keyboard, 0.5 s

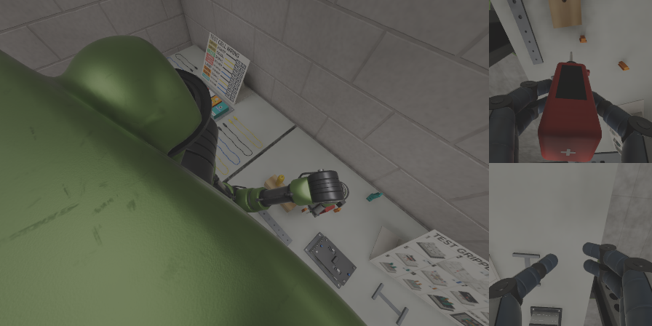R 618 710 -433, 0 100 0, -63 0 -78, 30, tips 0 -24 146, 12 23 146, -12 23 146. L 287 622 115, 9 98 -18, 90 0 43, 36, tips 0 26 144, 12 -27 146, -12 -27 146. Base. Camera 888, 0 90 43, 100 0 0

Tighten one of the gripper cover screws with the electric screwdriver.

L> d68 f10 s89 e13 x15
